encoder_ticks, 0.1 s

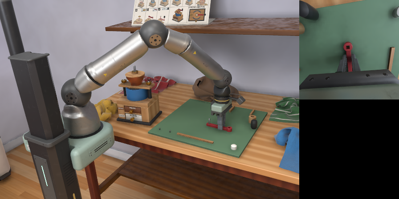R joints 64 52 21 86 -23 47 60, 418 -458 25, 0 0 -100, -100 9 0, 13. Torso joints 511. Base. Camera -669 -827 649, 76 52 -39, 53 -84 -8
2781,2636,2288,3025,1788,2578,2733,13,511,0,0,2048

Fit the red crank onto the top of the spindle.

2792,2624,2307,3025,1777,2597,2669,0,511,0,0,2048
